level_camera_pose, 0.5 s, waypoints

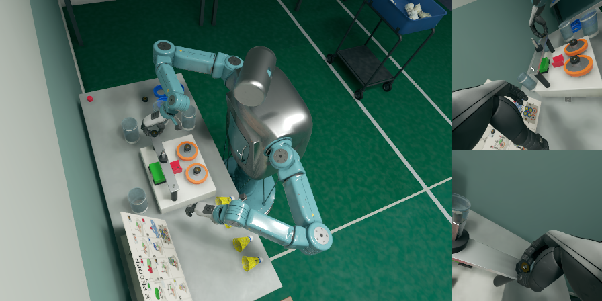R -161 1124 744, 0 100 0, -100 0 -7, 22, tips 9 27 123, 21 63 124, 4 64 125. L 67 1108 377, 0 100 0, 94 0 -35, 85, tips 15 3 125, 21 -97 126, 4 -96 125. Base. Camera 1330, 11 85 52, 99 -13 0
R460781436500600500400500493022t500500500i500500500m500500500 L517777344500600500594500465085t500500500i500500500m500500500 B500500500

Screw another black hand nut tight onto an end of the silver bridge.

R460781436500600500400500510007t514531488i499483493m501489496
